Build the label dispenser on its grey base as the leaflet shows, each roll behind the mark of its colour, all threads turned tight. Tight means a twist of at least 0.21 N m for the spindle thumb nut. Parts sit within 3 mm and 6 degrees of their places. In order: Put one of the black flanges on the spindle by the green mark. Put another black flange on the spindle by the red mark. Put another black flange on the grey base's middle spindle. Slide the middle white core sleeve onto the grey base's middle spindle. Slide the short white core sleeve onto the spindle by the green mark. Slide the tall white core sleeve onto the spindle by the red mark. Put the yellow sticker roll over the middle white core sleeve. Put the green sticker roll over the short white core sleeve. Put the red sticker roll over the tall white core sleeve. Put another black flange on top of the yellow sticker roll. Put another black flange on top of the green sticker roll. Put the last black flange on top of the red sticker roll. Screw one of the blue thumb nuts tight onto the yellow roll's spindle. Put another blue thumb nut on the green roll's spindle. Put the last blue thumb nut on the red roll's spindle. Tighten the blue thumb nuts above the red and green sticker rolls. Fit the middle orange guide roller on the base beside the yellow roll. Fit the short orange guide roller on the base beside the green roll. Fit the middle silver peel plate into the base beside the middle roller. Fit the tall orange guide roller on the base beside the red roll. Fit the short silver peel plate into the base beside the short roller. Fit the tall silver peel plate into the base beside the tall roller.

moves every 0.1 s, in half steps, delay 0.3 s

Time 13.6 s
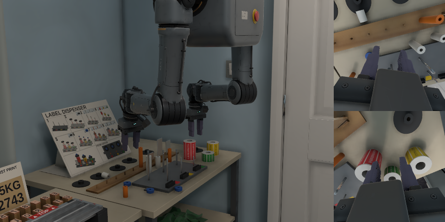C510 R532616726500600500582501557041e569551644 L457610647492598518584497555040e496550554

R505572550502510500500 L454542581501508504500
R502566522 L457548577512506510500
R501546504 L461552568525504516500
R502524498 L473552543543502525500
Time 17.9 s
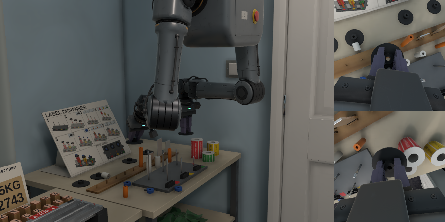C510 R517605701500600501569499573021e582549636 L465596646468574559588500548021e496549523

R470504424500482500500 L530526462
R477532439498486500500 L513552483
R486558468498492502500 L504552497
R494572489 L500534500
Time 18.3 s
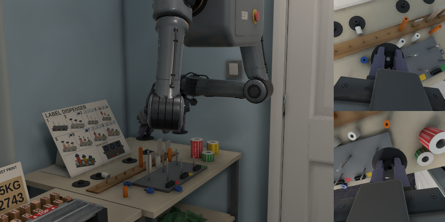C510 R510600684500600501558499581021e588548637 L475591633468574559588500548021e497546512

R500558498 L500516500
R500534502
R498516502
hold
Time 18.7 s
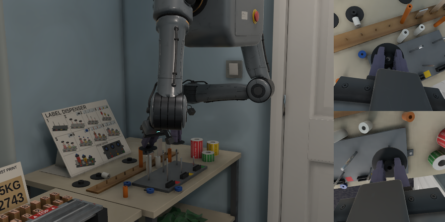C510 R507613675500600500552500585021e588548637 L477601631468574559588500548021e499545511

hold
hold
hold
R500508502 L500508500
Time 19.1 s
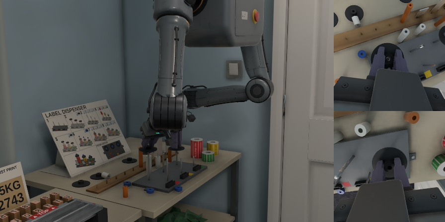C510 R507616675500600500552500585021e588548637 L477601631468574559588500548021e499545511

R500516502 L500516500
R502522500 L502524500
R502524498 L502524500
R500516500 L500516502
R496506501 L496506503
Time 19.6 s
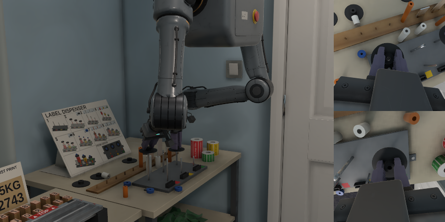C510 R507618676500600500552500585021e588548637 L477603631468574559588500548021e499545511

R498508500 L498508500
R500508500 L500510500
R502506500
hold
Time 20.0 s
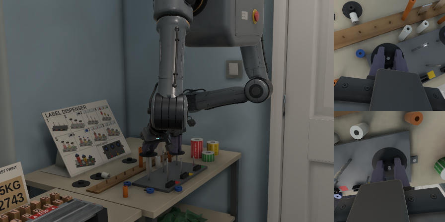C510 R507622676500600500552500585022e587548637 L477607631468574559588500548021e499546512

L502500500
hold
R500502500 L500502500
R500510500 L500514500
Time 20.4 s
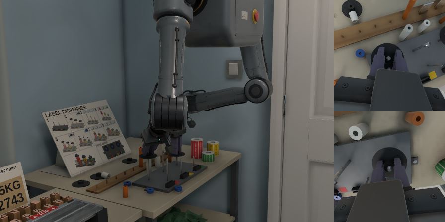C510 R507623676499600500552500585021e587548637 L477608631468574559588500548021e500546512

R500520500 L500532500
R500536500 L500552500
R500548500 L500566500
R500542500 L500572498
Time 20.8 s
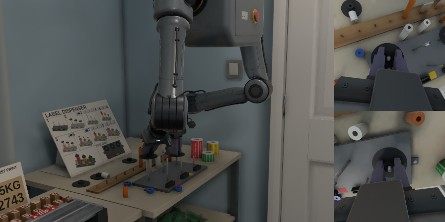C510 R507624676500600500552500585021e587549637 L477609631468574559588500548021e500546513

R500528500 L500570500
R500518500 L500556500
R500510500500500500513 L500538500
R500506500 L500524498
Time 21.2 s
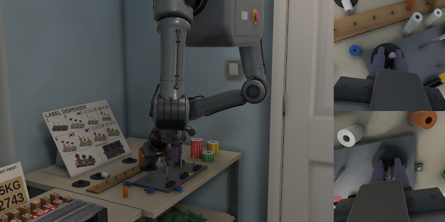C510 R507632676500600500552500585021e584549638 L477623631468574559588500548021e501547516

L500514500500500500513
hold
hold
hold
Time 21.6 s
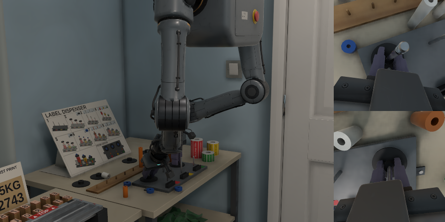C510 R507635676500600500552500585021e583549638 L477633631468574559588500548021e501548521

hold
hold
L500500500
hold
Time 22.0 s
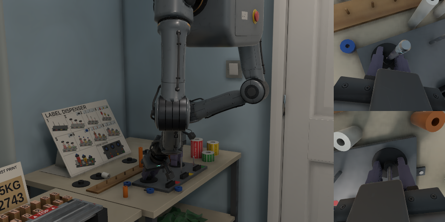C510 R507635676500600500552500585034e583549638 L477633631468574559588500548034e501548521

R500496500
R500480500
R494460503500500500506 L500496500
R472446515503498508500 L500480500e490496490
R446444526507496517500 L500458500
R421460536510494523500 L498428500
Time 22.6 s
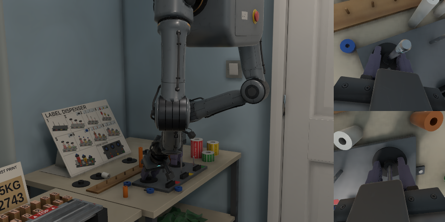C510 R507632676500600500552500585034e584549638 L477633631468574559588500548034e501548521

R408480545511492527500 L500404500
R403492548513492528500 L498394500
R402496546513492528500 L497400494498500498506
R404496545515492528500 L487428474487500494500
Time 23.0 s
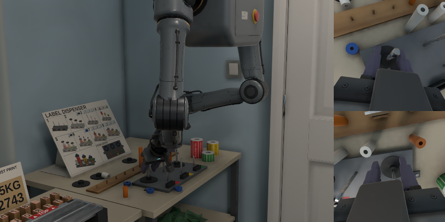C510 R493622682486599506549502587040e579550639 L477621631468574559588500547034e500546515

R402496546515492530500 L473458452474500488500
R403498548515492530500 L463486431461498485500
R404502545515492528500 L457502420454498482500
R416524541514494524500 L456506414452498482500
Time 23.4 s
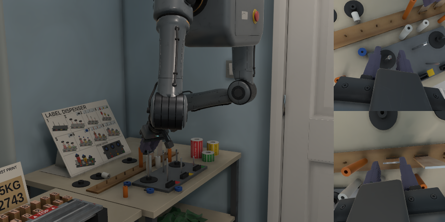C510 R472621692465593514543502590040e568551644 L475602627471579553588501547040e497544509

R433546534512494520500 L458508414454496482500
R465552520 L467508431463498484500
R491544508503500504500 L481506453474498488500
R502528500 L492502475487498494500
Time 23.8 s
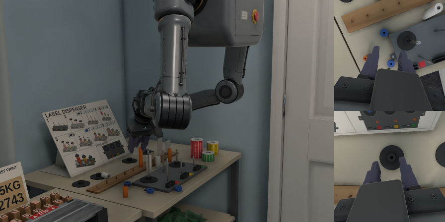C510 R452625702447582521538501593040e556550652 L466602609481595523588505548040e508546512

L496502491496500499500
L500502500
hold
hold
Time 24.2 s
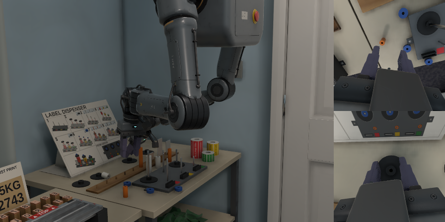C510 R449632703444580522537500593040e553549654 L462602601488599508587507548040e512547517

hold
R500510500
R500520500500500500460
R500520498
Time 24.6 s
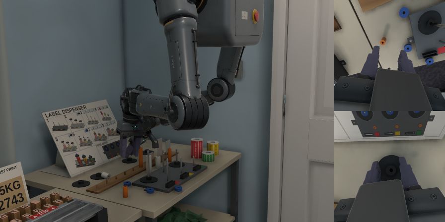C510 R449632703444580522537500593040e553549654 L462603600488599508588507548040e512547517

R500514498
hold
hold
hold
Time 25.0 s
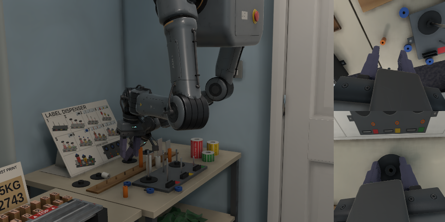C510 R449636703444580522537500593040e551549655 L462603601488599508588507548040e512547517

hold
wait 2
R500480500
R502458500
R509432492500498500500
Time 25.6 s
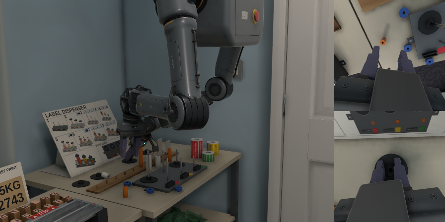C510 R449636703444580522537500593021e551549655 L462603601488599508588507548040e512547517

R517414479
R533418458500496500500
R546434439500494500500
R556446429500492500500e575500444
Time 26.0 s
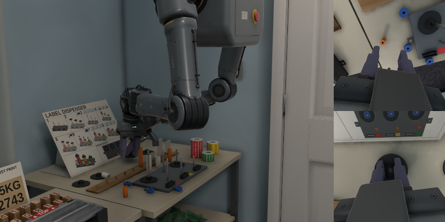C510 R450627703444580522537500593021e556550652 L462603601488599508588507548040e512547517

R560452424500492500500
R559456422500492500500
R559458422500492500500
R562458424500492500500
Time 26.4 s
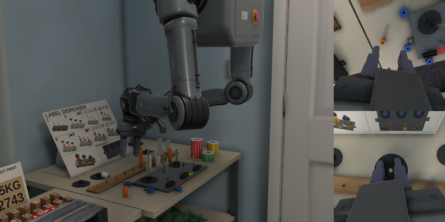C510 R461610689444580519532500595021e575550639 L462603601488599508588507548040e512547517

R562458424498492500500
R559458422498492500500
R560462424500492500500
R555484431500494500500
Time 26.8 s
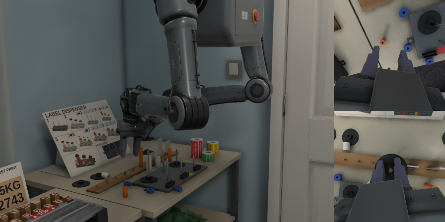C510 R473602674443580517527500596021e589547633 L462603601488599508588507548040e512547517

R546512441500494500500
R528544465
R510568488
R500560498
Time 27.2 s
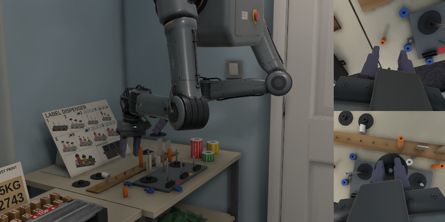C510 R488595656442580512521500598021e608539626 L462603601488599508588507548040e512547517

R498536500
R502516500
hold
hold
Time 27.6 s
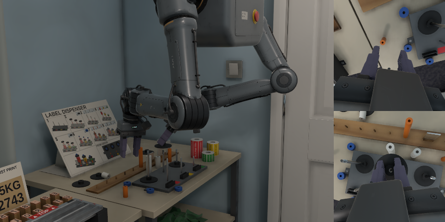C510 R490606653441580512520500598021e607539627 L462603601488599508588507548040e512547517

hold
R500508500
R500518500
R500524500
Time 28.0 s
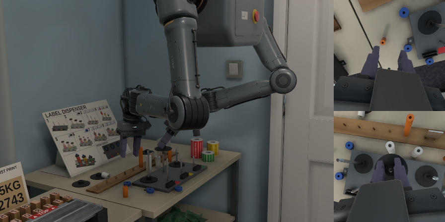C510 R490608653442580512520500598021e607539627 L462603601488599508588507548040e512547517

R500526500
R498516500
R496506503
R498506500
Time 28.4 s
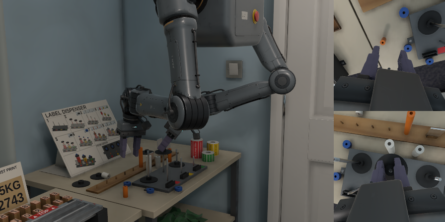C510 R490612653442580512520500598021e606540627 L462603601488599508588507548040e512547517

R500508500
R502506500
hold
hold
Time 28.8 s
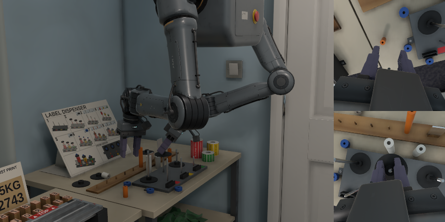C510 R490614653442580512520500598021e605540628 L462603601488599508588507548040e512547517

hold
R500518500
R500538500
R500556500
R500566500e474512501
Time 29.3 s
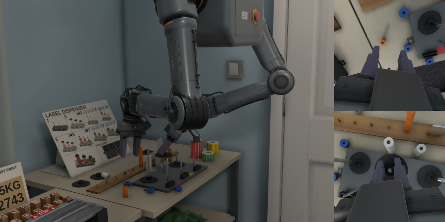C510 R490615653442580512520500598021e605541628 L462603601488599508588507548040e512547517

R500560500
R500544500
R500528502
R500514500500500500513
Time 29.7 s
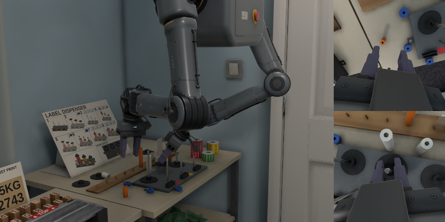C510 R490626653442580512520500598021e601542629 L462603601488599508588507548040e512547517

hold
hold
hold
R500502500
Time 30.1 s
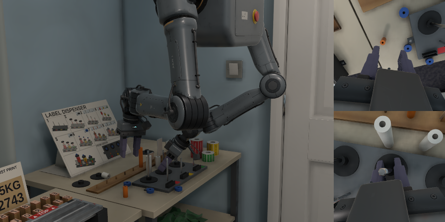C510 R490633653441580512520500598021e599544629 L462603601488599508588507548040e512547517

hold
R500496500
R500480500
R502460500
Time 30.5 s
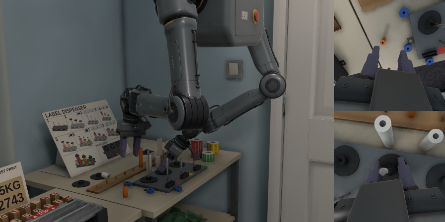C510 R490633653442580512520500598034e598544629 L462603601488599508588507548040e512547517

R500430500
R500408502
R499406504502498498500
R496418511501498492507
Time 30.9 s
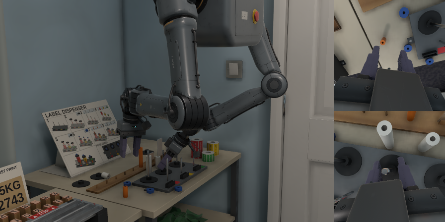C510 R490627653442580512520500598034e602542628 L462603601488599508588507548040e512547517

R490444536498494478500
R483470562496486464500
R481482576496484456500
R483490576496484454500
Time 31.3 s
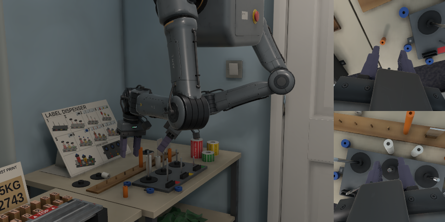C510 R490609654444582512519499598034e606540627 L462603601488599508588507548040e512547517

R488508561493486461500
R491530542493490473500
R496564521497494484500
R501586506
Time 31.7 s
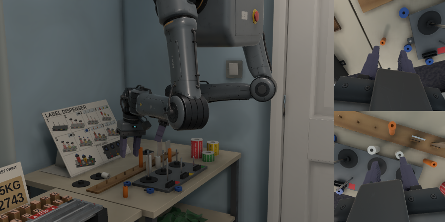C510 R487605669470595504508498600041e588548635 L462603601488599508588507548040e512547517

R502576500
R502552500
R500526502
R500508500
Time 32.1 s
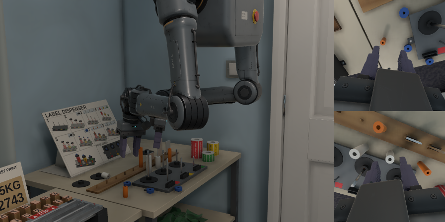C510 R485619674483599500503500600041e577550640 L462603601488599508588507548040e512547517

hold
hold
R500518500
R500534500500500500460
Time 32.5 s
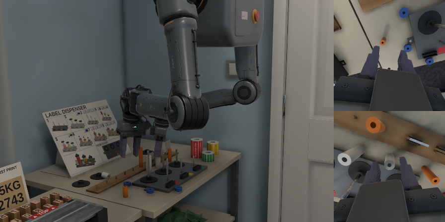C510 R485624674483599500503500600041e576550641 L462603601488599508588507548040e512547517

R500532498
R500522498
R500510500
hold
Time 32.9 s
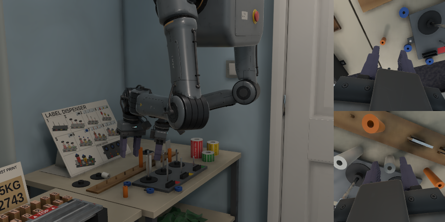C510 R485630674483599500503500600041e576551642 L462603601488599508588507548040e512547517

hold
R500500500
hold
hold
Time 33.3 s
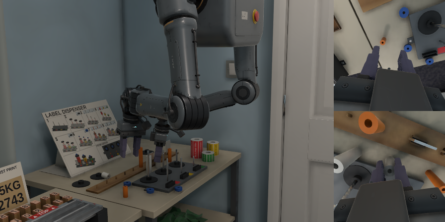C510 R485631674483599500503500600022e575551642 L462603601488599508588507548040e512547517

R500480498
R503456491500504500500
R510434474500512500500
R512420455500520500500
R517416444500526500500
R516416442500528500500
